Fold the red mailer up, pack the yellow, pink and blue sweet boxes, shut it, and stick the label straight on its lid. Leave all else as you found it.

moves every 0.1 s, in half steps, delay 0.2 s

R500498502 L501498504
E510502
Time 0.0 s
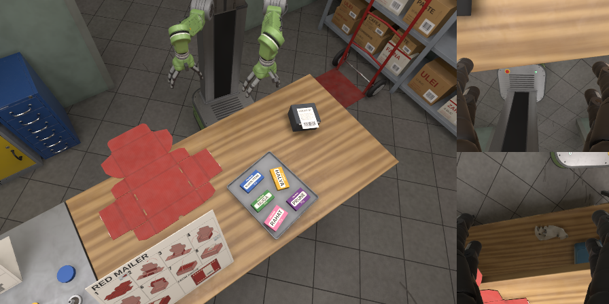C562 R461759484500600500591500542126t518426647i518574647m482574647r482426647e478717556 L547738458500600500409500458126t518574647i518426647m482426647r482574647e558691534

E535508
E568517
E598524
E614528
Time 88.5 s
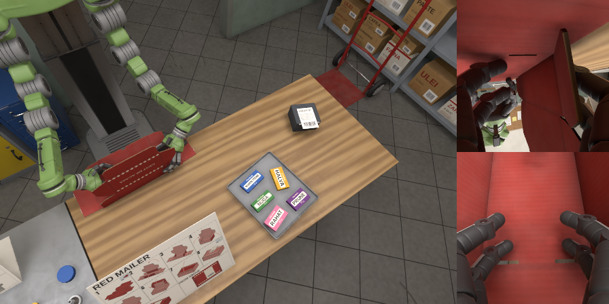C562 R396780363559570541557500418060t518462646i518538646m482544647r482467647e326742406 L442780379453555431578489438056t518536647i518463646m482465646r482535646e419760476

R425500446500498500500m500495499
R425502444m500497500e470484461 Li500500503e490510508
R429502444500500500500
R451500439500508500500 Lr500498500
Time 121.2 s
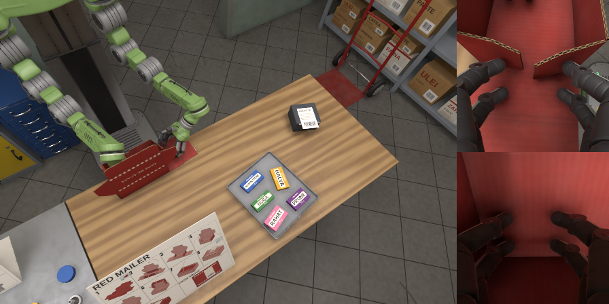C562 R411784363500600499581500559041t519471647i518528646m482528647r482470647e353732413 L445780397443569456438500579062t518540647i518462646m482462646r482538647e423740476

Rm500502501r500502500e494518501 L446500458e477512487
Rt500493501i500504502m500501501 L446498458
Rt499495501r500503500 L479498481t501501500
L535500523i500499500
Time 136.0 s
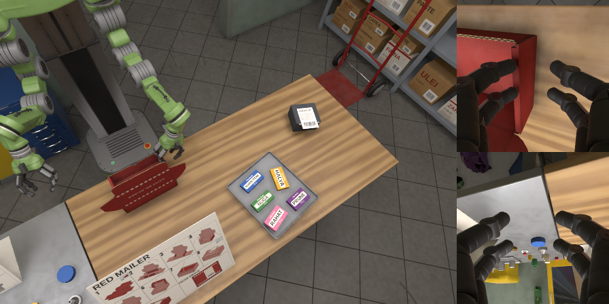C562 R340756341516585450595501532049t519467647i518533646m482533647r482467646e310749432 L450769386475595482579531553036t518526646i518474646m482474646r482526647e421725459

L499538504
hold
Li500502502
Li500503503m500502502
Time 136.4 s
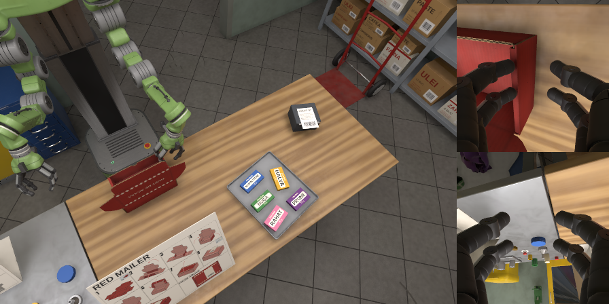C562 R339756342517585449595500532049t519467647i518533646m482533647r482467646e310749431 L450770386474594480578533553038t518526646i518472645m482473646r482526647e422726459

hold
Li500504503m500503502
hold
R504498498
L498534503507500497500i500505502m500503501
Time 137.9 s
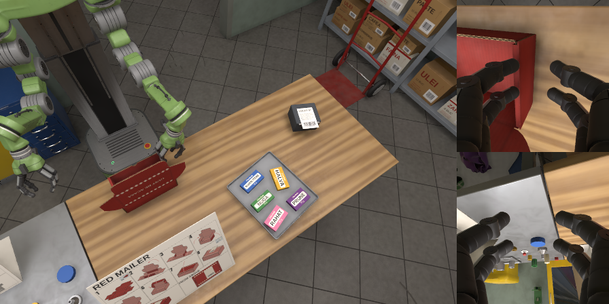C562 R340756341516585450595501532049t519467647i518533646m482533647r482467646e310749431 L452763387477596485580527554033t518527646i518477648m482476648r482527647e422722458

L501490572521502468500t500514500i500483499m500484499r500514500
L495500566520502473500m500489500
L496502538513500484500
Lm500498500
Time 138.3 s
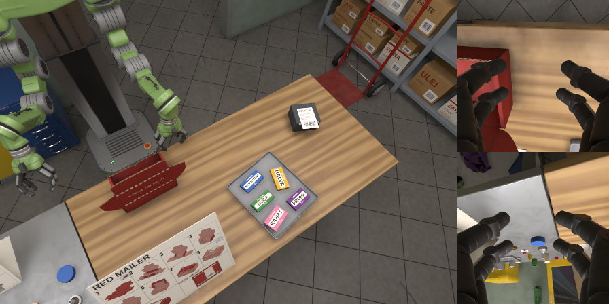C562 R340756341516585450595501532049t519467647i518533646m482533647r482467646e310749431 L453760400496600496583506555063t518540646i518461647m482461647r482539647e416721463

L501502503
hold
L507500514t500501500i500498500m500499500r500502500
L532498542500494500500
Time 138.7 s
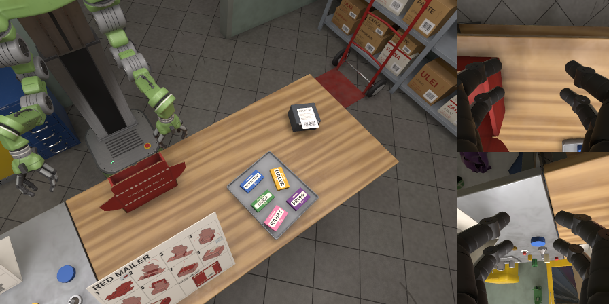C562 R340756341516585450595501532049t519467647i518533646m482533647r482467646e310749431 L453761403500600500583500556069t518543646i518458647m482457647r482542647e413723465

L557500570500488500500
L568500583500486500500m500499500
L567500584500486500500
L566500581500486500500
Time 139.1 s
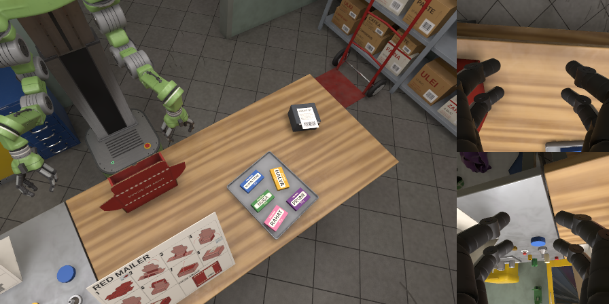C562 R340756341516585450595500532049t519467647i518533646m482533647r482467646e310749431 L462761413500600500580500560072t518544646i518456647m482457647r482544647e416723469

L566500581503486499500
L566500581503486499500
L565498580500486500500
L565498580500486500500
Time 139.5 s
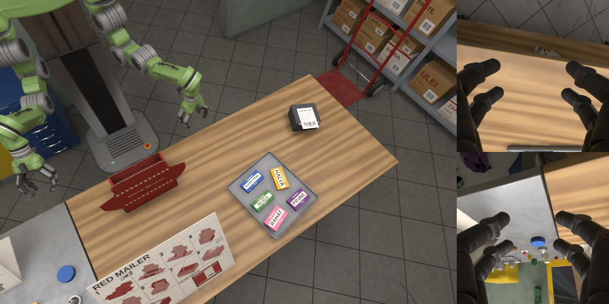C562 R340756341516585450595501532049t519467647i518533646m482533647r482467646e310749431 L476761431500600500573500568072t518544646i518456647m482456647r482544647e421723478

L566498581501486498500
L566500581501488498500
L565500580501488498500
L565498580501486498500
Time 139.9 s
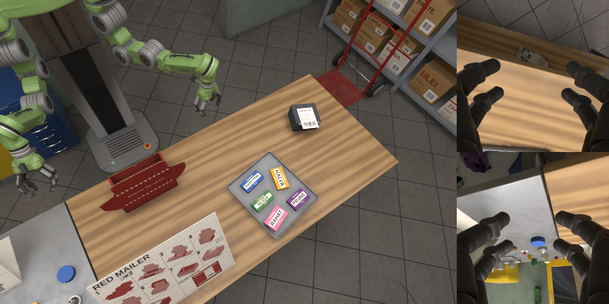C562 R340756341516585450595501532049t519467647i518533646m482533647r482467646e310749431 L491761448499600500566501576072t518544646i518456647m482456647r482544647e427723485

L565498580501486498500
L566500581501486498500
L566498581499486497500
L565498580499486497500
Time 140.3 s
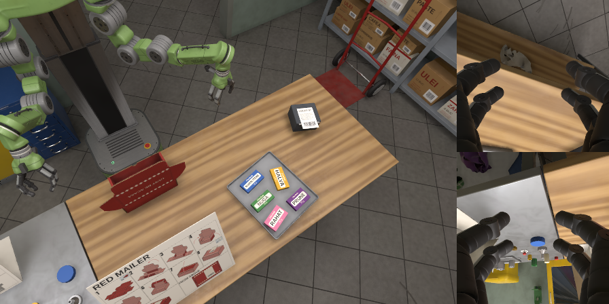C562 R340756341516585450595501532049t519467647i518533646m482533647r482467646e310749431 L506761466499600500558500582072t518544646i518456647m482456647r482544647e436722491

L565498580501486498500
L565498580501486498500
L565498580501486498500
L566498579499486497500
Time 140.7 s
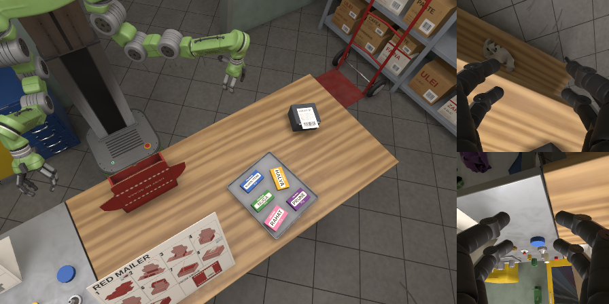C562 R340756341516585450595501532049t519467647i518533646m482533647r482467646e310749431 L521761483499600500549500587072t518544646i518456647m482456647r482544647e447720498

L555498569499488497500
R497500501 L530498539
hold
L497496498
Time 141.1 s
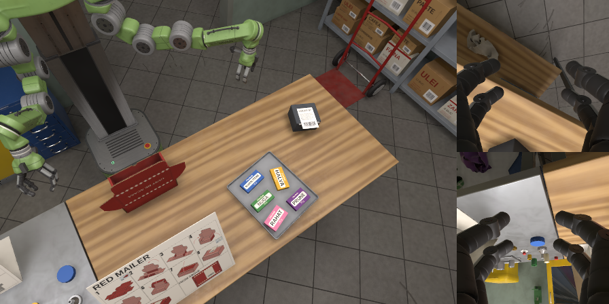C562 R340756341516585449595501532049t519467647i518533646m482533647r482467646e310749431 L534761499499600499540501591072t518544646i518456647m482456647r482544647e458714505

hold
hold
hold
L496498502
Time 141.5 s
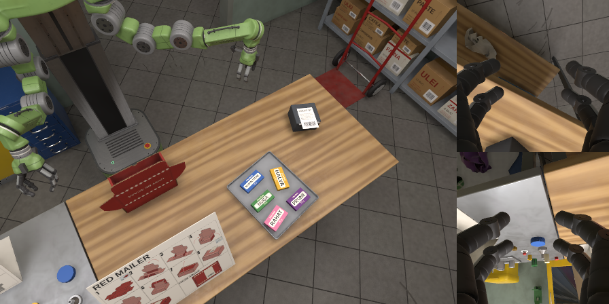C562 R340756341516585450595501532049t519467647i518533646m482533647r482467646e310749431 L534761499500600500540500591072t518544646i518456647m482456647r482544647e459714506

hold
hold
hold
B500502498
B500508492
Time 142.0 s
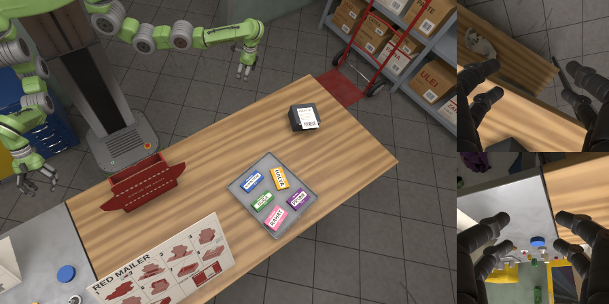C562 R340756341516585450595501532049t519467647i518533646m482533647r482467646e310749431 L534761500500600500540500591072t518544646i518456647m482456647r482544647e459714506

B499515484
B499522476
B499529469
B499536462
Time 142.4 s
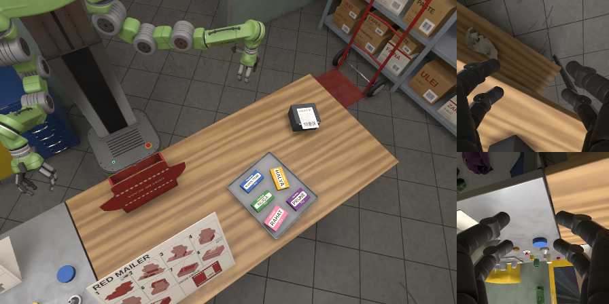C562 R338756343515585449596500529049t519467647i518533646m482533647r482467646e311749434 L536761496500600500543500590072t518544646i518456647m482456647r482544647e461714505

B499541456
B499546450
B499550445
B500554441
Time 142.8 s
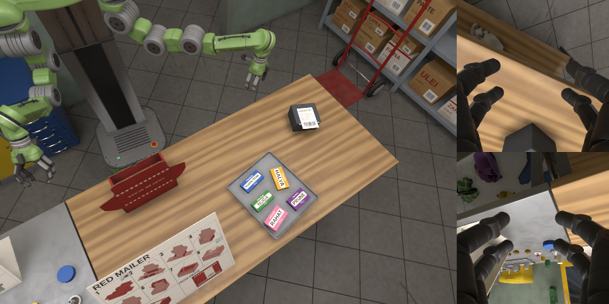C562 R333756351509585448598501519049t519467647i518533646m482533647r482467646e315749445 L547761482500600500552500585072t518544646i518456647m482456647r482544647e473714498

B500557439
B500560436
B500561433
B500562433
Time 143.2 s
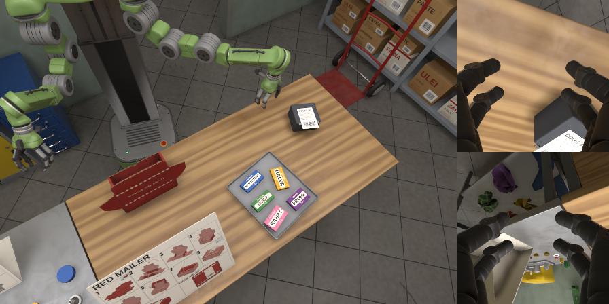C562 R327756365500585447600500501049t519467647i518533646m482533647r482467646e325749460 L560761457500600500566500575072t518544646i518456647m482456647r482544647e490714486

B500562433
B500560435
B500558437
B499555440
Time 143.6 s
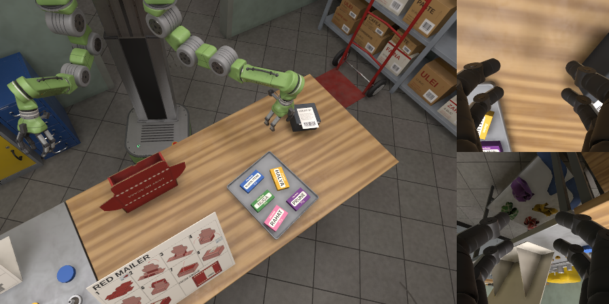C562 R323756383489585448598501481049t519467647i518533646m482533647r482467646e340749476 L569761425500600500580500560072t518544646i518456647m482456647r482544647e507714468

B499553443
B499548448
B500543453
B499537459
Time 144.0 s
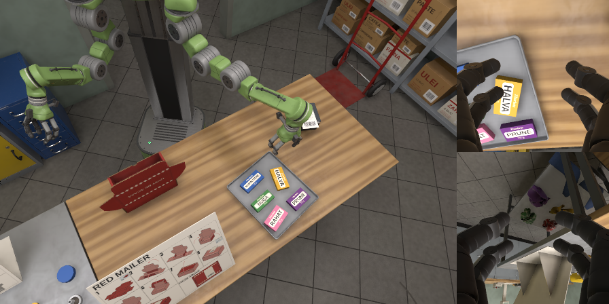C562 R322756399480585451593501463049t519467647i518533646m482533647r482467646e356749488 L572761396500600500590500544072t518544646i518456647m482456647r482544647e518714449

B499532466
B499525472
B499519480
B499512488
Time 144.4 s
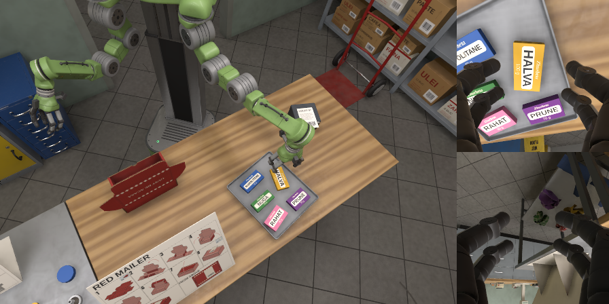C562 R323756410474585454588501452049t519467647i518533646m482533647r482467646e368749494 L571761375500600500595500532072t518544646i518456647m482456647r482544647e524714435

B500505495
hold
hold
hold
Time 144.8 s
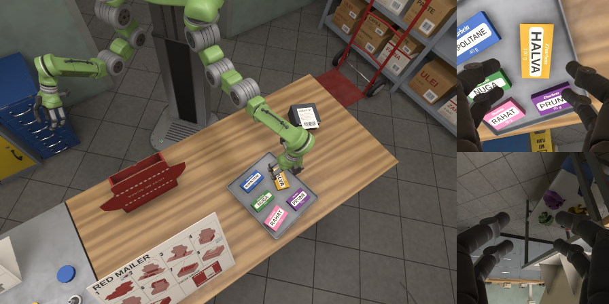C562 R324756414472585455585501448049t519467647i518533646m482533647r482467646e373749496 L570761368500600500596500528072t518544646i518456647m482456647r482544647e526714430

hold
hold
L502528506
L503556510500498500500
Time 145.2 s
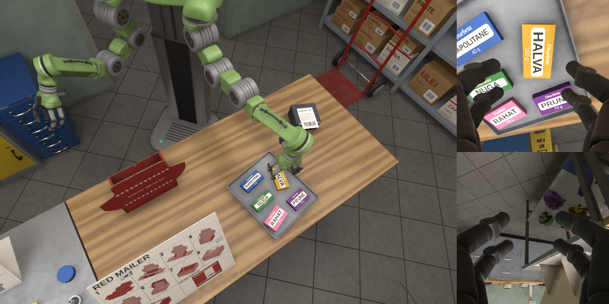C562 R323756414472585455585501448049t519467647i518533646m482533647r482467646e373749496 L569761368500600500596500528072t518544646i518456647m482456647r482544647e526714430

L503568511
L503562511
L501552510
L500540506
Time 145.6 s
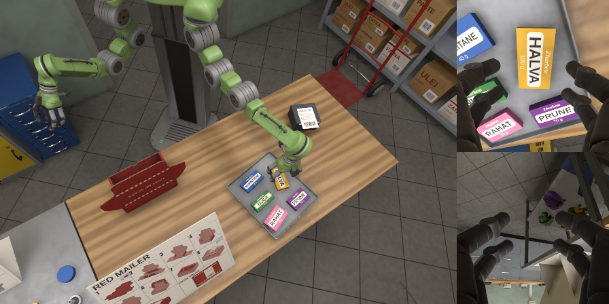C562 R324756414472585455585501448049t519467647i518533646m482533647r482467646e373749495 L571771369499600500596500529072t518544646i518456647m482456647r482544647e526721431

L499534502
L499528502
L499516502
L499504502
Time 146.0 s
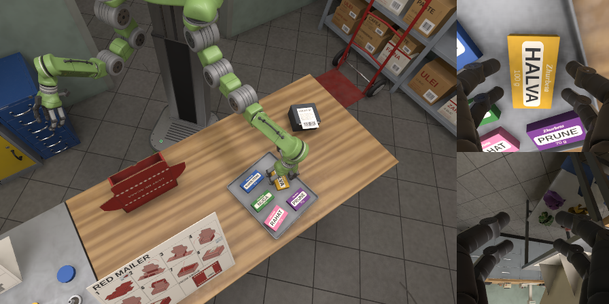C562 R324756414472585455585501448049t519467647i518533646m482533647r482467646e373749495 L571781370499600500596500529072t518544646i518456647m482456647r482544647e526727432

hold
Lt500497500i500503500m500503500r500497500
Lt500495500i500505500m500505500r500495500
Lt500495500r500495500
Lt500495500i500505500m500505500r500495500
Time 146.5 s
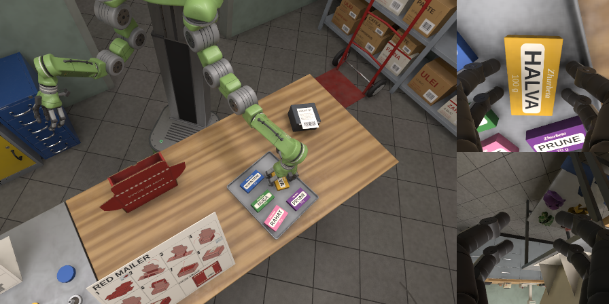C562 R324756414472585455585501448049t519467647i518533646m482533647r482467646e373749495 L571784370500600500596500529071t518543646i518456647m482457647r482544647e526729432

Lt500495500i500505500m500505500r500495500
Lt500495500i500505500m500505500r500495500
Lt500495500i500505500m500505500r500495500
Lt500495500i500505500m500505500r500495500
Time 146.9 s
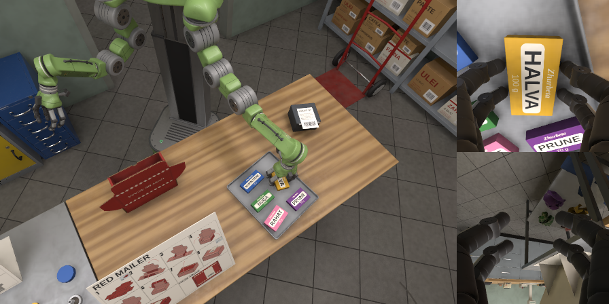C562 R324756414472585455585501448049t519467647i518533646m482533647r482467646e373749495 L571784370500600500596500529059t518537646i518462647m482462647r482538647e526729432

Lt501500500i500501500m500501500r500495500
Lt500498499i500504499m500504499r500497499
Lt500494498i500510498m500509498r500492498
Lt500490498i500515497m500515497r500487497
Lr500486497
hold
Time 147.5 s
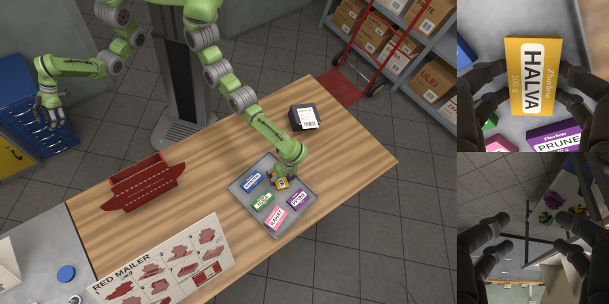C562 R324756414472585455585501448049t519467647i518533646m482533647r482467646e373749495 L571784370500600500596500529050t519533646i518467646m482467646r482533646e526729432

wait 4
L497494503
hold
hold
hold
L499454502
L499414502
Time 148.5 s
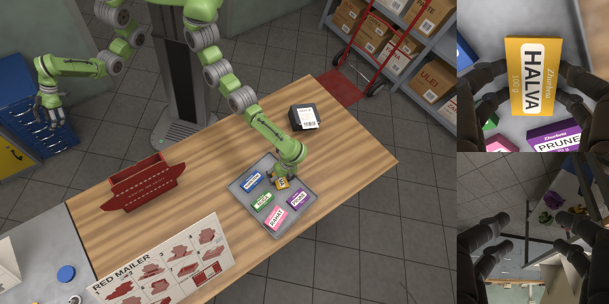C562 R324756414472585455585501448049t519467647i518533646m482533647r482467646e373749495 L571784370500600500596500529050t519533646i518467646m482467646r482533646e525729432

L491400505498498499500
L478410509498498499500
L450438515494498495500
L422470519492498494500
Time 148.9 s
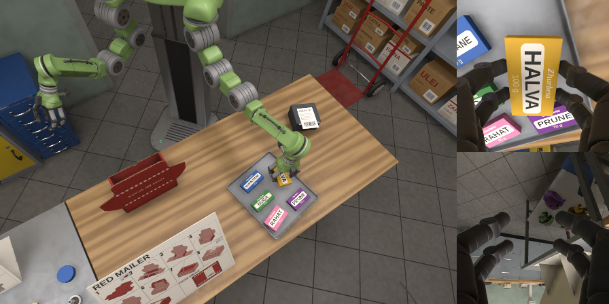C562 R324756414472585455585501448049t519467647i518533646m482533647r482467646e373749495 L570770370500600499596500530050t519533646i518467646m482467646r482533646e525722432

L402494523489496493500e431550548
Re499500496 L393502526488496493500e426558551
L390506529488496493500
L390506529488496493500
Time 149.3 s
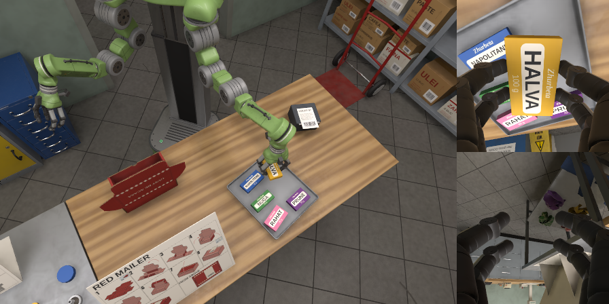C562 R324756414472585455585501448049t519467647i518533646m482533647r482467646e373749495 L556762373505600493595497532050t519533646i518467646m482467646r482533646e514725440

L389508527488496493500
L391508526488496493500
L390506524488494493500
L390504522490494495500
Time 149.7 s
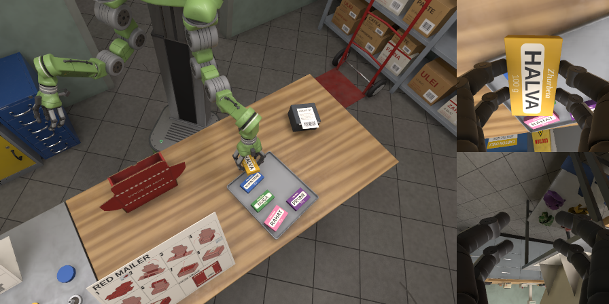C562 R324756414472585455585501448049t519467647i518533646m482533647r482467646e373749495 L532763379512598483594495535050t519533646i518467646m482467646r482533646e498737453

L389502521491496497500
L390498516491496498500
L391496512494496500500
L390492510495496504500
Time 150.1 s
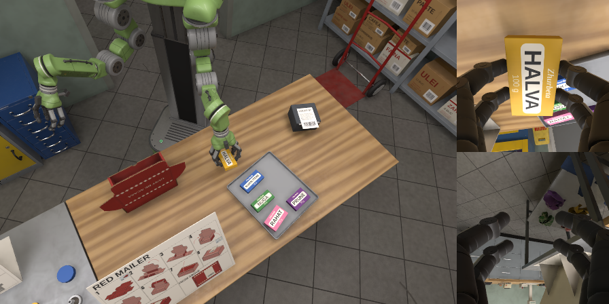C562 R323756414472585455585501448049t519467647i518533646m482533647r482467646e373749495 L509764383518595475592493539050t519533646i518467646m482467646r482533646e486743465

L389490506495496506500
L390488503497496505500
L390486503498494507500
L390484503498494507500
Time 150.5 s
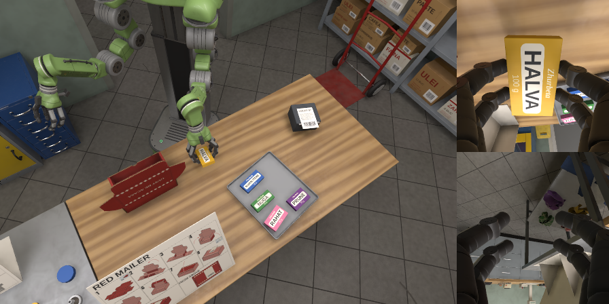C562 R323756414472585455585501448049t519467647i518533646m482533647r482467646e373749495 L486763384518594471590496542050t519533646i518467646m482467646r482533646e480744468

L394486496498496507500
L398488487500496508500
L403488475507496508500
L407490461511496509500
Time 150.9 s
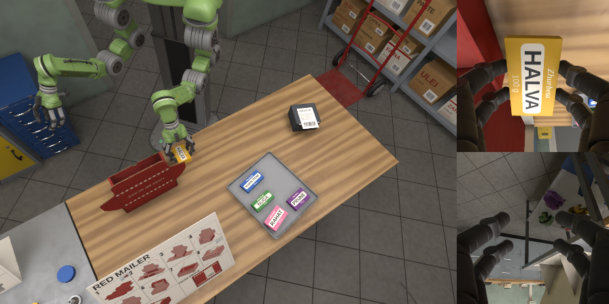C562 R323756414472585455585501448049t519467647i518533646m482533647r482467646e373749495 L462760384516594470589499546050t519533646i518467646m482467646r482533646e473742465

L413492447514494511500
L418494437517494514500
L421494430519494513500
L424494427519494513500
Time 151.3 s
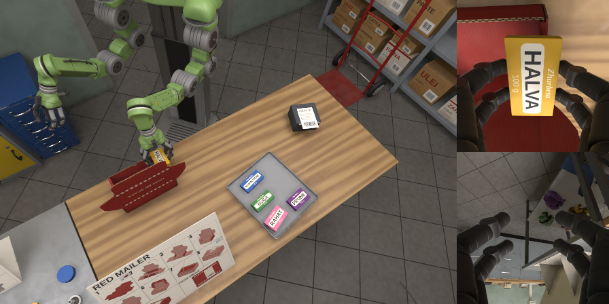C562 R323756414472585455585501448049t519467647i518533646m482533647r482467646e373749495 L441758376512597478587501550050t519533646i518467646m482467646r482533646e464731452

L434494432519496513500
L442496438517496514500
L455496453512496511500
L479494477
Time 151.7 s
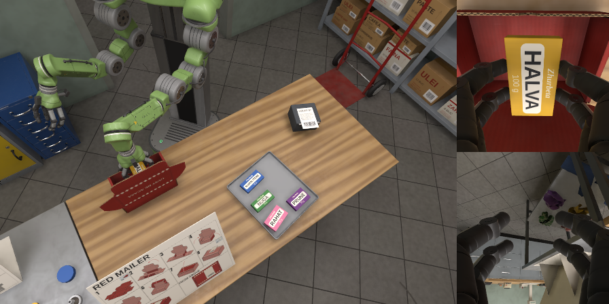C562 R323756414472585455585501448049t519467647i518533646m482533647r482467646e373749495 L424758361505600494584499554050t519533646i518467646m482467646r482533646e454716432

L498496494
hold
hold
hold
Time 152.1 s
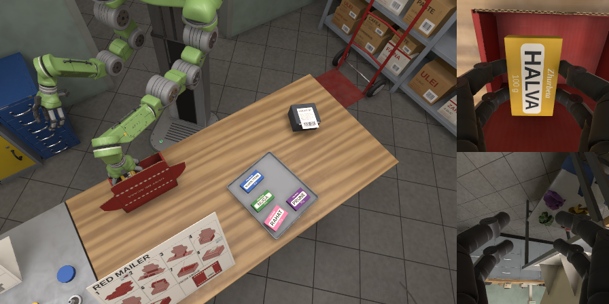C562 R323756414472585455585501448049t519467647i518533646m482533647r482467646e373749496 L418757355500600500583500556050t519533646i518467646m482467646r482533646e450708424

hold
L504502501
Li501513498m501513498r501487498
Li501513498m501513498r501487498
